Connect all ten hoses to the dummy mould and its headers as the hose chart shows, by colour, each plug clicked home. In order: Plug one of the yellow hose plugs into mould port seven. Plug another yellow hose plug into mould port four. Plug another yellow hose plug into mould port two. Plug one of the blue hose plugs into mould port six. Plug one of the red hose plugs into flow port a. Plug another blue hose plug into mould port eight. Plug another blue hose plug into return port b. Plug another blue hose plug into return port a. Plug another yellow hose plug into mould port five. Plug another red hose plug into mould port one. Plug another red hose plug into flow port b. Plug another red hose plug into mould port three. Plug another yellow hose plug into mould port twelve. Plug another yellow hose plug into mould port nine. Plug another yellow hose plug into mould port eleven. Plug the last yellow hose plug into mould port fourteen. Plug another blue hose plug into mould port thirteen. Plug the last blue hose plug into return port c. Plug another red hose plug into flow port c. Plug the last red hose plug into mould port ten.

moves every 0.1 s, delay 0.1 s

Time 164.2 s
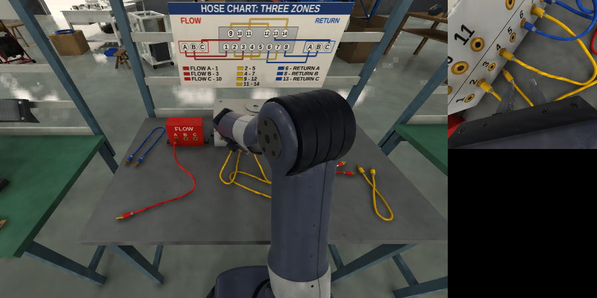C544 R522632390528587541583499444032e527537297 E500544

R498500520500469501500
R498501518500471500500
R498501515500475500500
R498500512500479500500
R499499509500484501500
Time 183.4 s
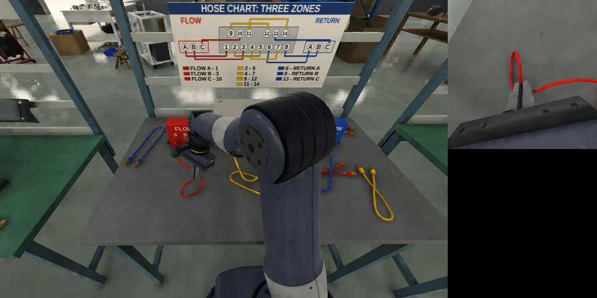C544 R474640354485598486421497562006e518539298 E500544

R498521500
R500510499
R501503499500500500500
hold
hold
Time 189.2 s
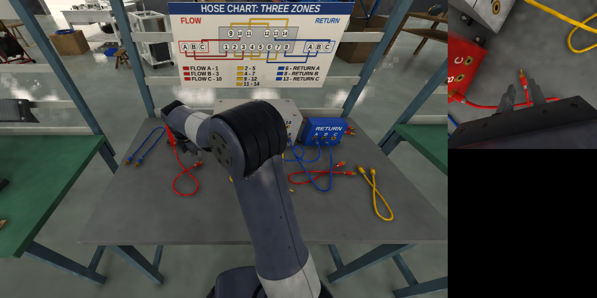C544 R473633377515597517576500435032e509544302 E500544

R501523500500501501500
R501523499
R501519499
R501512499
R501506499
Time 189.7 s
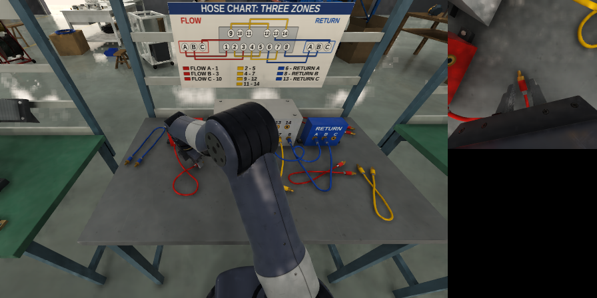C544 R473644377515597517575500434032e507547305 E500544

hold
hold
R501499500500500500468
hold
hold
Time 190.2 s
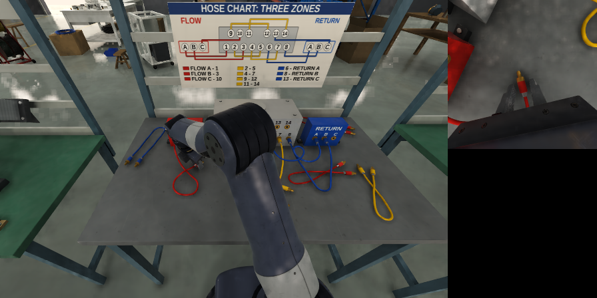C544 R473645377515597517575500434026e507547306 E500544

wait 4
R501499499
hold
hold
R502487500
R505475501500497500500
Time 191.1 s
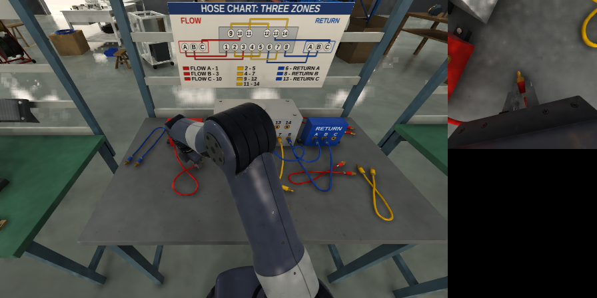C544 R473645377515597517575500434015e508547305 E500544

R516467506503489498500
R527466511506481496500
R534472514509474495500
R537482516510471495500
R536491519511471496500
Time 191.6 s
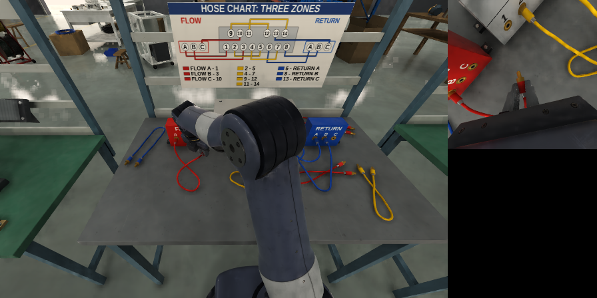C544 R485629383513594531592501461015e518538297 E500544

R533497520510474498500
R526506521508480499500
R518513522506486499500
R509516518503492499500
R504514513
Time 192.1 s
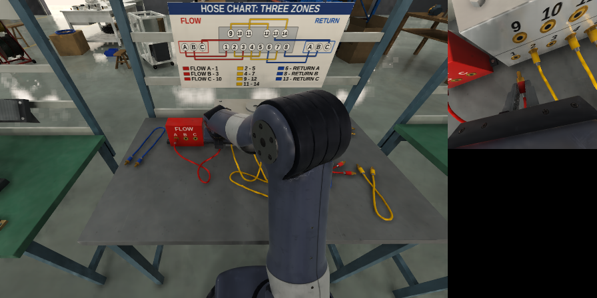C544 R499632394501588547600500497015e525538298 E500544

R501508506
hold
hold
hold
hold
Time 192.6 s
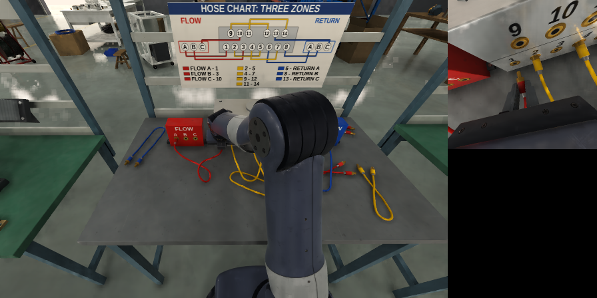C544 R499635397501588548600500498015e524539300 E500544

R500500505501499500500
R499500510502498500500
R500500511
R501499509
R501499508
R500499507
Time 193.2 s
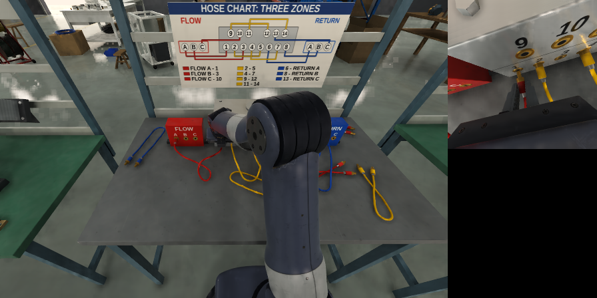C544 R499635402500587549600500500015e523541304 E500544

R500499504
hold
hold
hold
R501498506
R501498510
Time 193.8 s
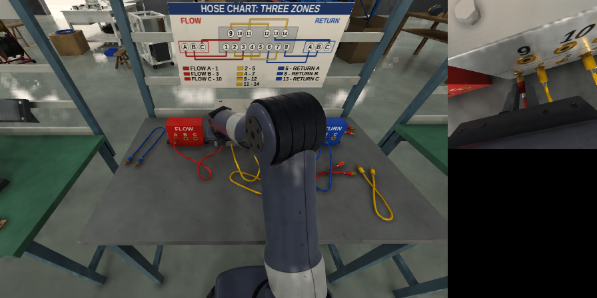C544 R499635403500587549600500500015e523542305 E500544

R501498512
R500498512
R500499512
hold
R500498503
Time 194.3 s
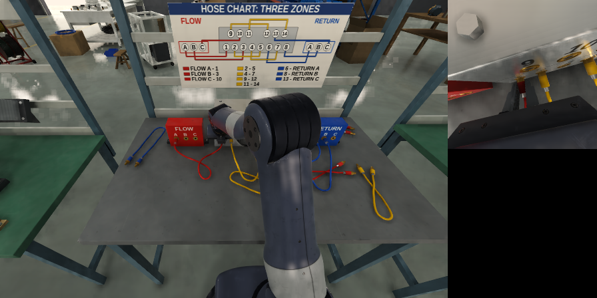C544 R499635406500588548600500500015e523543308 E500544

R501498499
R501498497
R501498496
hold
hold
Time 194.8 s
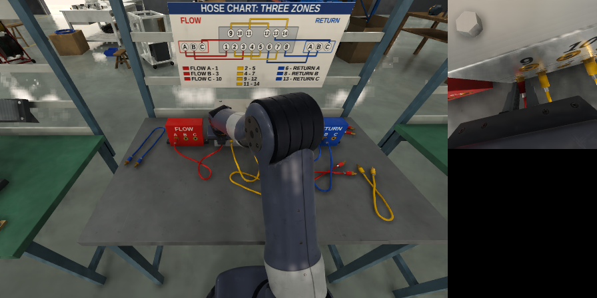C544 R499635405500587549600500500015e523542306 E500544

R501499499
hold
hold
hold
R501499499
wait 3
R501499499500500500511
hold
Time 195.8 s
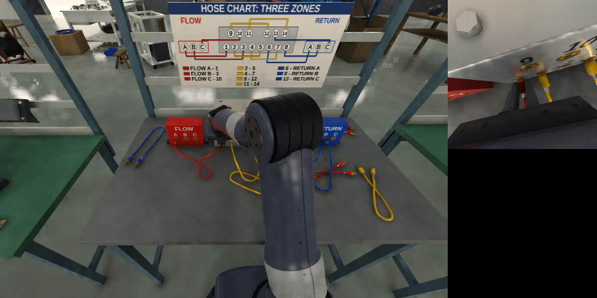C544 R499635405500587549600500500016e523542306 E500544

hold
hold
R501496498
R502485493
R509475488500503500506
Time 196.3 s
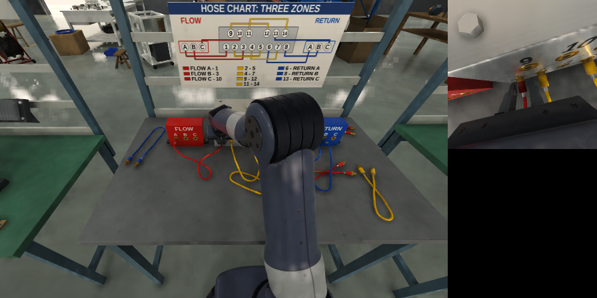C544 R499633404500587549600500500026e524541304 E500544

R527472484500509500500
R546477482500516500500
R558486482500520500500
R562495483500522500500
R564499484500523500500
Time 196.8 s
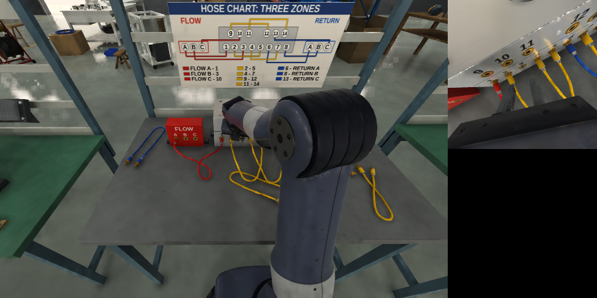C544 R523623395514587547596501472032e532534293 E500544

R565499484500523499500
R565499483500523499500
R563500483500523499500
R564500483500523499500
R563500483500523500500
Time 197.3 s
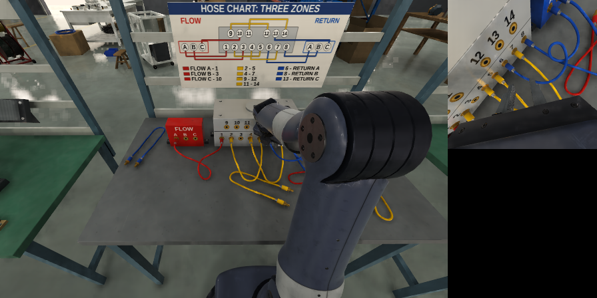C544 R557623387532587537576500434032e539533289 E500544

R563499482500523500500
R562499482500523499500
R563500482500523499500
R562501483500523499500
R563503483500523499500
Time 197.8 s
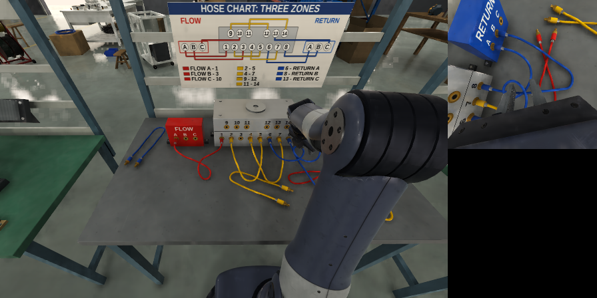C544 R591624377545587521541500409032e547534291 E500544

R561505483500522499500
R559508483500522499500
R555510484500521499500
R548511485500518499500
R539510488500514499500
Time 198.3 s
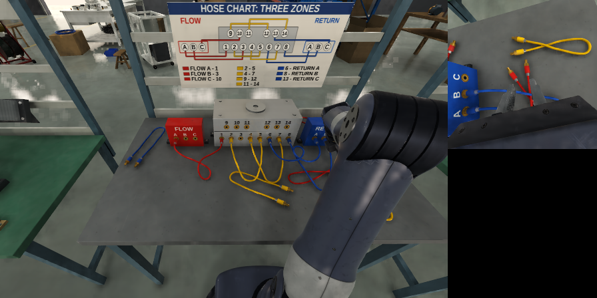C544 R623629367550587501501500400032e558539299 E500544

R529507491500511500500
R521505494500508500500
R511503497
hold
hold
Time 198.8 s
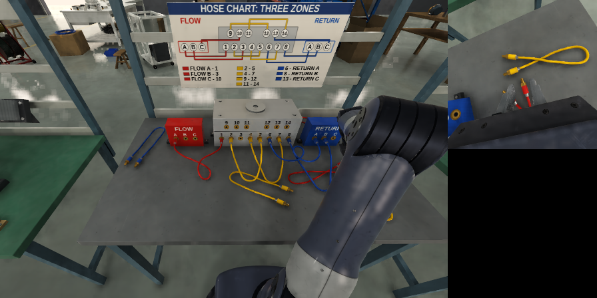C544 R631631365550587496492500400032e564542302 E500544

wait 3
R500499499
R499499499
hold
hold
R499501499500500500497
R498510500500499500500
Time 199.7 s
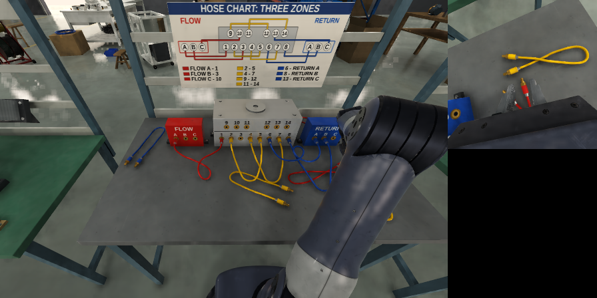C544 R631631365550587496492500400031e563542302 E500544

R496519501500498501500
R496526502500497501500
R497527501
R498522500500499500500
R499513500500499500500
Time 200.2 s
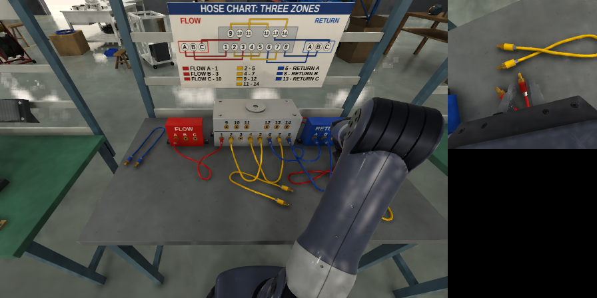C544 R629644366549587497495500400029e565545306 E500544

R500506500
R500502499
hold
R500499499500500500471
hold
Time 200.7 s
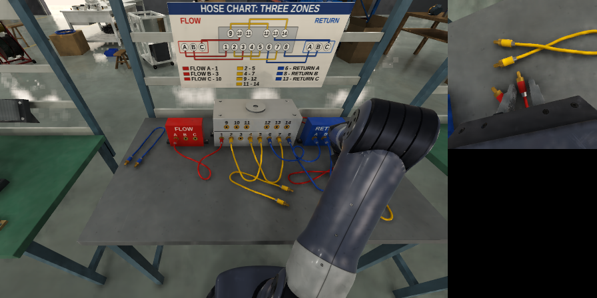C544 R629645366549587498496500400028e566546307 E500544

hold
hold
hold
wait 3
R500486500
R501470500500499499500
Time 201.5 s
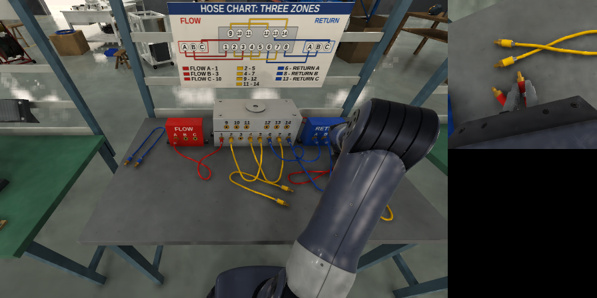C544 R629645366549587497496499400014e565545306 E500544

R503452500500494498500
R506440500500489496500
R510433500501484494500
R513433501502480493500
R515432502502477492500
